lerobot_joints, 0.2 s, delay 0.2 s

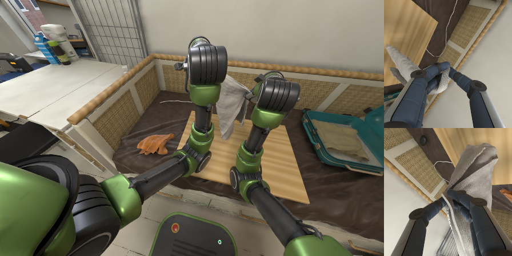R joints -17 42 132 -26 -95 -150, 625 -109 415, 68 18 -71, -70 46 -55, 0, tips 0 -5 146, 12 7 147, -12 9 149. L joints -28 53 129 -46 -95 -164, 598 95 505, 75 4 -66, 59 42 69, 0, tips 0 4 145, 12 -4 147, -12 -5 147. Torso joints 237. Base. Head 14 48. Camera 110 18 719, 65 16 -74, 24 -97 0
{"right_j1.pos": -16.9, "right_j2.pos": 41.5, "right_j3.pos": 131.6, "right_j4.pos": -25.6, "right_j5.pos": -94.7, "right_j6.pos": -150.3, "right_grip.pos": 0, "right_thumb_x.pos": 0.0, "right_thumb_y.pos": -4.8, "right_thumb_z.pos": 145.6, "right_index_x.pos": 11.5, "right_index_y.pos": 6.5, "right_index_z.pos": 146.9, "right_middle_x.pos": -11.5, "right_middle_y.pos": 9.4, "right_middle_z.pos": 148.8, "left_j1.pos": -28.2, "left_j2.pos": 53.0, "left_j3.pos": 129.3, "left_j4.pos": -45.9, "left_j5.pos": -94.9, "left_j6.pos": -164.4, "left_grip.pos": 0, "left_thumb_x.pos": 0.0, "left_thumb_y.pos": 4.3, "left_thumb_z.pos": 145.5, "left_index_x.pos": 11.5, "left_index_y.pos": -4.5, "left_index_z.pos": 147.1, "left_middle_x.pos": -11.5, "left_middle_y.pos": -5.3, "left_middle_z.pos": 146.6, "t1.pos": 236.8, "forward.pos": 0.0, "left.pos": 0.0, "turn_left.pos": 0.0, "pan.pos": 13.9, "tilt.pos": 47.9}

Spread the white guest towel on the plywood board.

{"right_j1.pos": -16.9, "right_j2.pos": 41.7, "right_j3.pos": 124.2, "right_j4.pos": -16.7, "right_j5.pos": -92.7, "right_j6.pos": -145.4, "right_grip.pos": 0, "right_thumb_x.pos": 0.0, "right_thumb_y.pos": 23.4, "right_thumb_z.pos": 127.1, "right_index_x.pos": 11.5, "right_index_y.pos": -17.5, "right_index_z.pos": 134.1, "right_middle_x.pos": -11.5, "right_middle_y.pos": -19.1, "right_middle_z.pos": 133.5, "left_j1.pos": -26.3, "left_j2.pos": 55.6, "left_j3.pos": 125.7, "left_j4.pos": -45.5, "left_j5.pos": -94.6, "left_j6.pos": -165.4, "left_grip.pos": 0, "left_thumb_x.pos": 0.0, "left_thumb_y.pos": -25.4, "left_thumb_z.pos": 125.7, "left_index_x.pos": 11.5, "left_index_y.pos": 19.1, "left_index_z.pos": 133.1, "left_middle_x.pos": -11.5, "left_middle_y.pos": 17.8, "left_middle_z.pos": 133.6, "t1.pos": 236.9, "forward.pos": 0.1, "left.pos": -0.1, "turn_left.pos": 0.0, "pan.pos": 13.8, "tilt.pos": 47.9}
